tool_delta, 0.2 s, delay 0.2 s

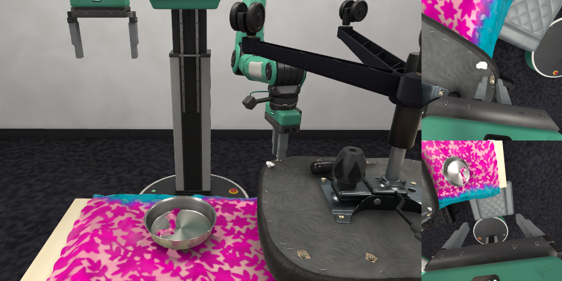R -228 118 741, 0 100 0, -100 0 1, 110. L 175 370 761, 1 100 -1, -20 1 98, 21. Camera 465, 0 41 91, 100 0 0

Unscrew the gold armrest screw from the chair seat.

R500500500 L500501503499501602500
